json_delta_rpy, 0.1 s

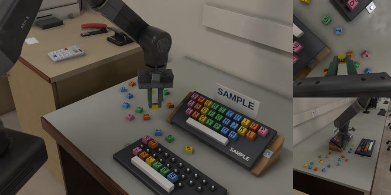R 464 -351 72, 0 0 -100, -43 90 0, 20. Base. Camera -381 -640 654, 79 30 -53, 35 -94 0

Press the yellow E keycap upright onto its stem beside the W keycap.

{"arm": {"position": {"x": -24.1, "y": -10.8, "z": -0.1}, "rotation": {"roll": 0.0, "pitch": 0.1, "yaw": 5.5}, "grip": 0.00}}
